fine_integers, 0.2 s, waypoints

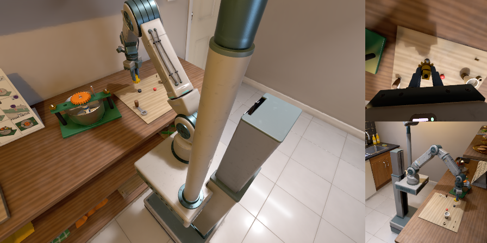R 611 -117 116, 1 0 -100, 33 -94 1, 25. Base. Camera -166 336 678, 43 -52 -74, -72 -69 6
61055,-11721,11575,30915,5255,76,2469,0,0,0

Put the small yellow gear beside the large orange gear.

60971,-3040,16520,31168,3580,8,0,16,0,1
